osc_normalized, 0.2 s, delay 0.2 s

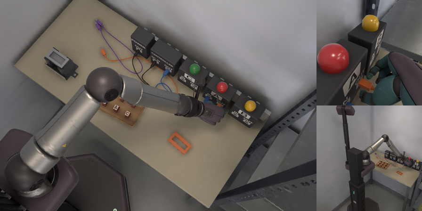R 659 -339 60, 48 3 -87, 12 -99 3, 15, tips 15 26 124, 15 68 125, 6 44 74, -10 40 66, -21 39 59. Camera 183 -386 1461, 24 16 -96, 58 -81 0

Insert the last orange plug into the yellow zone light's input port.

[-0.078, 0.128, 0.077, 0.006, -0.003, 0.071, 0.70, 0.000, 0.000, 0.000, 0.000, 0.000, 0.000, 0.000, 0.000, 0.000, 0.000, 0.000, 0.000, 0.000, 0.000, 0.000]
